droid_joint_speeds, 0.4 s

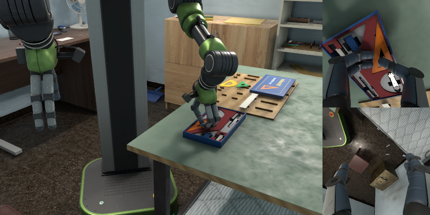R joints -4 54 21 3 -115 4, 658 -177 978, 0 0 -100, 100 0 0, 126, tips 0 -75 146, 12 74 147, -12 74 147. L joints 6 11 59 8 -107 11, 444 245 779, 4 1 -100, -95 -30 -4, 8, tips 0 13 129, 12 -13 131, -12 -13 131. Torso joints 774. Base. Camera 1288 -44 1247, -90 16 -41, 18 98 -1

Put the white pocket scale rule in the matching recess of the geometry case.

[0.00, -0.02, 0.03, 0.00, -0.02, 0.00, 0.00, 0.000, 0.000, 0.000, 0.000, 0.000, 0.000, 0.000, 0.000, 0.000, 0.12, -0.25, 0.56, -0.03, -0.24, -0.02, 0.93, 0.000, 0.002, 0.003, 0.000, 0.000, 0.000, 0.000, 0.000, 0.000, 0.000, 0.000, 0.000, 0.000]
